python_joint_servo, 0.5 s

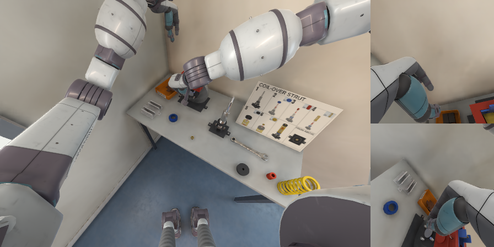R joints -56 145 57 124 37 -54 55, 642 -28 254, 33 -27 -90, 64 77 0, 0, tips 21 48 154, 25 64 155, 9 54 87. L joints 82 14 -36 76 44 -79 14, 913 2 417, 6 -16 -99, -91 39 -12, 23, tips 21 -28 153, 23 -88 155, 9 -54 93. Torso joints 518. Base. Camera 157 -5 716, 54 -4 -84, -7 -100 0
right.servo_j([-0.981, 2.536, 0.993, 2.156, 0.654, -0.934, 0.955])
right.gripper.move(0.000)
right.move_thumb(0.021, 0.048, 0.154)
right.move_index(0.025, 0.064, 0.155)
right.move_middle(0.009, 0.054, 0.087)
left.servo_j([1.438, 0.241, -0.626, 1.323, 0.763, -1.387, 0.248])
left.gripper.move(0.023)
left.move_thumb(0.021, -0.028, 0.153)
left.move_index(0.023, -0.088, 0.155)
left.move_middle(0.009, -0.054, 0.093)
torso.move(0.518)
base.move(0.000, 0.000, 0.000)

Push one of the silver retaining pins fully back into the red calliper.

right.servo_j([-0.973, 2.527, 0.986, 2.136, 0.664, -0.909, 0.934])
right.gripper.move(0.001)
right.move_thumb(0.022, 0.052, 0.152)
right.move_index(0.025, 0.063, 0.155)
left.move_thumb(0.021, -0.027, 0.153)
left.move_index(0.022, -0.088, 0.155)
left.move_middle(0.008, -0.054, 0.093)
